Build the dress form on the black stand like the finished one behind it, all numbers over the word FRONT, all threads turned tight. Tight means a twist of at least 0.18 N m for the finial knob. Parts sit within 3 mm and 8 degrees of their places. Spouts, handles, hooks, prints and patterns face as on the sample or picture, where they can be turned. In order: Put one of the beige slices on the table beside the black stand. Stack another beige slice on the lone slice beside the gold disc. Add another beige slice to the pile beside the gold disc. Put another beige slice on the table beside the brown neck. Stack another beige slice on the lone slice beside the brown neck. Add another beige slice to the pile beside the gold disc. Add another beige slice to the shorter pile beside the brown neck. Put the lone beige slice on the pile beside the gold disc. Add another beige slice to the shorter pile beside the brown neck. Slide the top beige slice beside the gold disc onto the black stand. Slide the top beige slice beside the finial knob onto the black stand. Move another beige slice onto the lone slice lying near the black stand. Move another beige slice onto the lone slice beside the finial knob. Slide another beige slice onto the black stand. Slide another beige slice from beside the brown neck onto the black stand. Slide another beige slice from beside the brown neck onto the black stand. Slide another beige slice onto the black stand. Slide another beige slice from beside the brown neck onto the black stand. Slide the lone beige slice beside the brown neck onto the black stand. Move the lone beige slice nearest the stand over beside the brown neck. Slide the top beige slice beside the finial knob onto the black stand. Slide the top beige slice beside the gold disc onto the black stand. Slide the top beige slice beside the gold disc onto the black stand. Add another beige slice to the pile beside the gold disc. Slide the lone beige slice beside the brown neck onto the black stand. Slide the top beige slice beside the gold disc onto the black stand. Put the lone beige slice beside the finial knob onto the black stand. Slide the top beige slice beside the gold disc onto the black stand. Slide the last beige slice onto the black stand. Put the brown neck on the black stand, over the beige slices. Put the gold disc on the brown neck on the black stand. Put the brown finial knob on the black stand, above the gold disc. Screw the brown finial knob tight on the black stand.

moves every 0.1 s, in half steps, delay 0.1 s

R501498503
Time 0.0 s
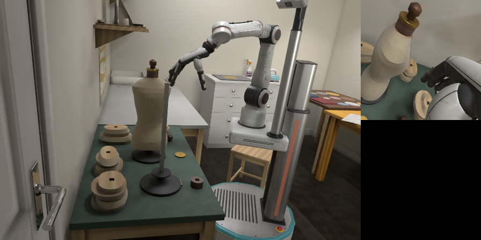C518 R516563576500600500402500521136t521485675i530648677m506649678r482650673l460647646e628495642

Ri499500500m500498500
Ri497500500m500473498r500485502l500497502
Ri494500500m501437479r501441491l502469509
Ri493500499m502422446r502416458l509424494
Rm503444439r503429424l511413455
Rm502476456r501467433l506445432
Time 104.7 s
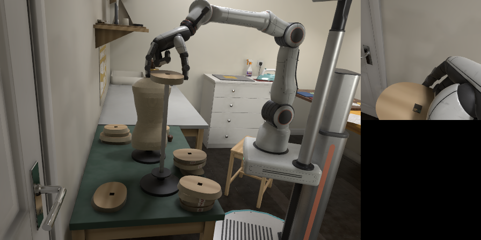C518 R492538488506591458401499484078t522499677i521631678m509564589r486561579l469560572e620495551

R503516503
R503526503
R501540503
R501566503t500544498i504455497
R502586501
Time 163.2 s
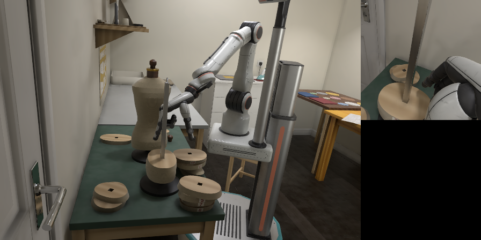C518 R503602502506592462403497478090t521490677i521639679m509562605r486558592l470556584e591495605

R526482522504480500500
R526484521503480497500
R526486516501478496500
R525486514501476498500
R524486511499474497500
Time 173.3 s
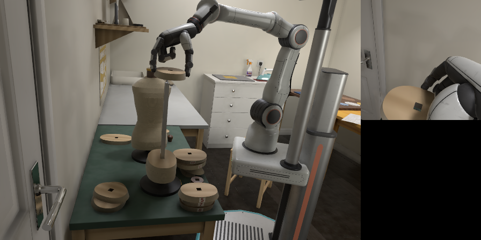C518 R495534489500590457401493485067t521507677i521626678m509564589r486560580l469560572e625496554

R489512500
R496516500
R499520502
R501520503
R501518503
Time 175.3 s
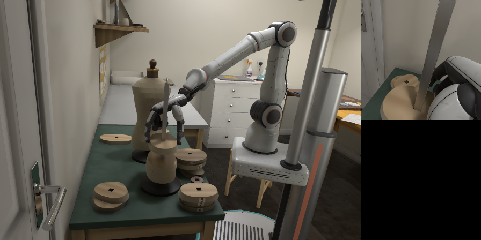C518 R494603488502591458401495484067t521507677i521626678m509564589r485561579l469560572e610494550

R501554503
R503538503
R502520501
R502508501
R502504501
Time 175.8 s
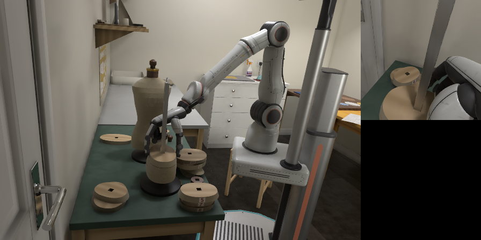C518 R494615489501591458401494485067t521507677i521626678m509564589r485561579l469560572e602495548

hold
hold
R501500503498500499500t502536497i503465497
Rt501514500i501486500
R501500503496500500500t500499500i500501500
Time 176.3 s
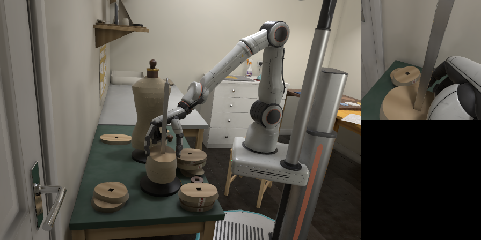C518 R494615489502590457401494485067t522507677i522626678m509564589r485561579l469560572e601495547

Rt500499500
R501498503496500499500t500498500i500501500
R499494502t500498500i500501500
R500476506t500495500i500504500m500499502r500499501l500499501
R501454509t500489500i500510500m500499507r500498506l501497504
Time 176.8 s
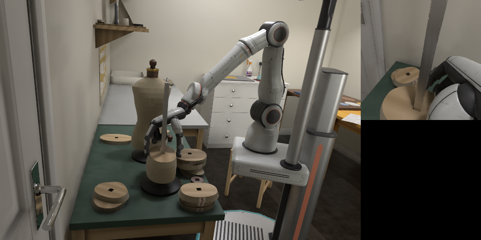C518 R494614489502589454401495485072t522503677i521629678m509564589r485561579l469560572e601495547

R502434511500502500500t500492500m500497511r500498505l502496506
R503422514498504499500i500505500m500498511r500498509l501498505
R503412514499506497500m500500508
R506408513501510496500m500501505r500500505l500500502
R507406509501512496500r500500503l501500502
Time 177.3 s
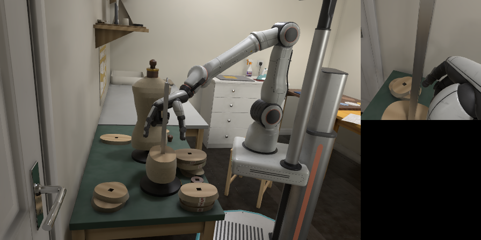C518 R494597491501589453401495488084t522494677i521638678m509561602r486557589l469556579e614494551

R507398509501512496500r500500503l501500502
R509396510501514496500m500500501r500500503l501500502
R512392507504516495500l500500502
R515394499504516495500l500500502
R515392493504518495500l500500502
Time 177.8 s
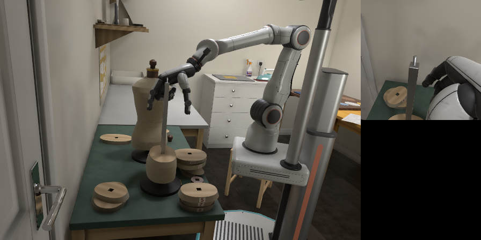C518 R496568494497589455400498504085t522494677i521638678m509562605r486558593l469556582e628496555

R518398481506520496500l501500502
R519404460508524496500
R520418439508526496500
R523444421508528496500
R523472410506530496500
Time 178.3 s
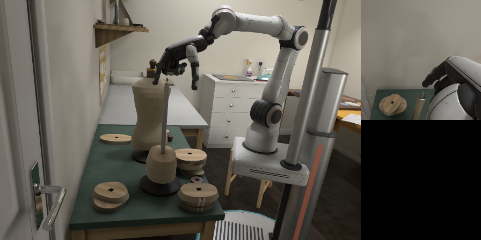C518 R501543485489592462404500526085t522494677i521638678m509562605r486558593l470556584e628497561

R522508412506532496500
R523540421506534496500
R525570439503534497500
R525588456501534496500
R524602470501534496500
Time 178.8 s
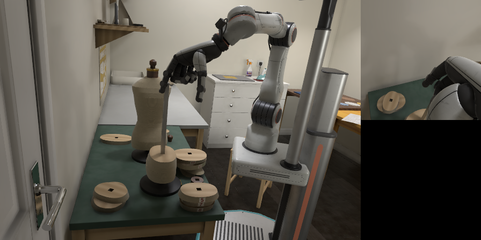C518 R506551465480594471417499556085t522494677i521638678m509562605r486558593l470556584e612495553

R523604479501534496500
R525604486501534498500
R523604489503534499500
R522604493503534499500
R519604494502534501500
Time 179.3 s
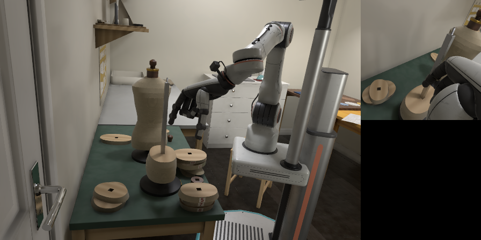C518 R512579461472594481440498580085t522494677i521638678m509562605r486558594l470556584e603495539

R520602497500532500500
R527600497500530500500
R537598499500530504500
R546596498502528507500
R554590499499526508500
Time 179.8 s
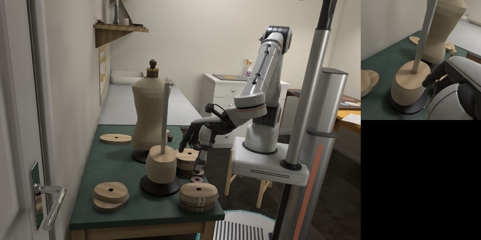C518 R518604460466593490464497593085t522494677i521638678m509562605r486558594l470556584e596501521

R558584498499522508500
R549572501500516506500
R532556501499510502500
R516538502498504499500
R508524501
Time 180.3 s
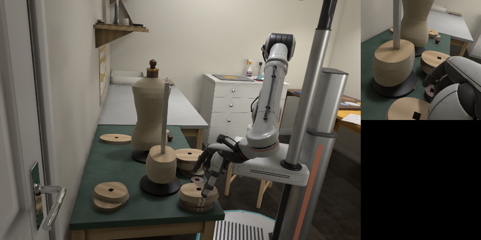C518 R530626460457590498483494598085t522494677i521638678m509562605r486558594l470556584e594507506

R504510501
hold
R499498502500500500500
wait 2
R497512501t500503500i500496500
R497524501t500508500i500491500
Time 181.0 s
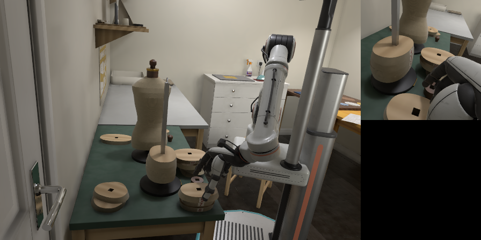C518 R531629460457590498483494598085t522494677i521638678m509562605r486558594l470556584e594508505

R497528501t500511500i500488500
R499522502t500511500i500488500
R501516503t499511500i500488500
R502510501t499510500i500488500
Rt500498500i500499500
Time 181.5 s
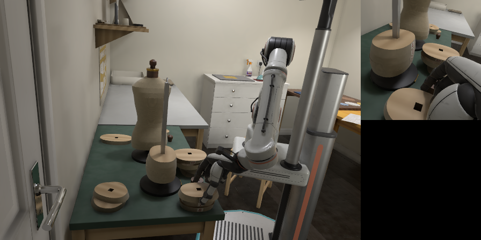C518 R530635460457590498483494598063t522508677i521623678m509562605r486558594l470556584e593511501

Rt500513500i501485500m500500498r500500498l500500499
Rt501529498i502469497m500499495r500500496l500500496
Rt502543494i504457493r500500496l501501496
Ri503458493m500500495r500500496l501501496
Rt501543494i503456492m500500495r500500496l501501497
R499500502r500501496l501501497
